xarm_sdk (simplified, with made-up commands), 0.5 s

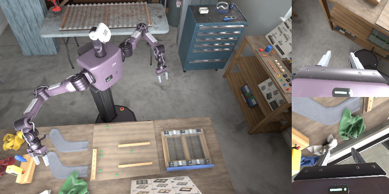R 218 -718 247, 51 -34 -79, 81 49 31, 70. L 355 386 204, 35 -12 -93, -34 -94 -1, 62. Base. Camera 895 -524 1404, -36 45 -82, 76 65 2
right.set_servo_cartesian([218.2, -717.6, 246.9, 158.5, 31.7, 109.4])
right.set_gripper_position(541)
left.set_servo_cartesian([355.4, 386.1, 204.1, -179.3, -21.9, -19.9])
left.set_gripper_position(479)
base.move(0.0, 0.0, 0.0)

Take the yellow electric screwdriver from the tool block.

right.set_servo_cartesian([184.8, -748.1, 248.2, 150.2, 22.7, 87.9])
left.set_servo_cartesian([355.3, 386.0, 204.3, -179.4, -21.8, -19.8])
base.move(0.1, 0.1, 0.0)
